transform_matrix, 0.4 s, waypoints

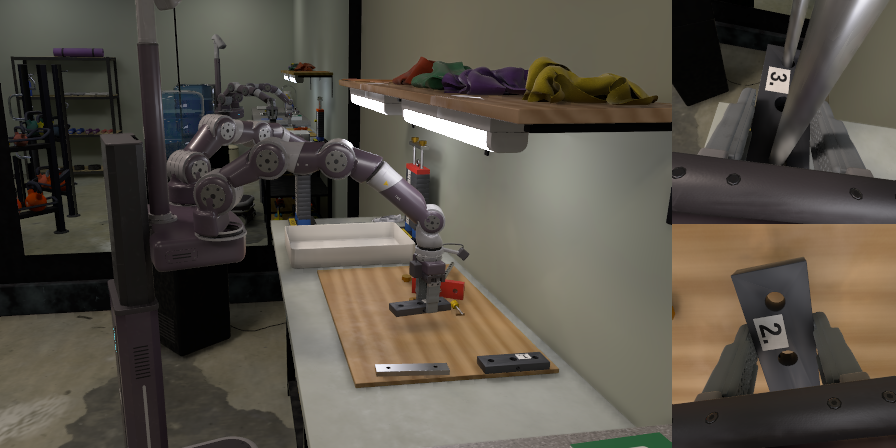R 525 -441 73, 0 1 -100, -14 -99 -1, 50. L 602 606 240, 24 84 -49, 96 -28 -1, 50. Base. Camera -273 -1617 662, 40 88 -26, 91 -42 0
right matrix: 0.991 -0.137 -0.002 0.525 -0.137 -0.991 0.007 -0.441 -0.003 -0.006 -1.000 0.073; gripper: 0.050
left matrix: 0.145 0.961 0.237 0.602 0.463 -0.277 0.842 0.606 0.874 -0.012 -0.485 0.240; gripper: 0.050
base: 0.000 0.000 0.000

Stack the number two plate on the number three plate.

right matrix: 0.991 -0.137 -0.006 0.525 -0.137 -0.991 0.007 -0.441 -0.007 -0.006 -1.000 0.076; gripper: 0.040
left matrix: 0.150 0.958 0.243 0.603 0.477 -0.286 0.831 0.605 0.866 -0.009 -0.500 0.240; gripper: 0.065
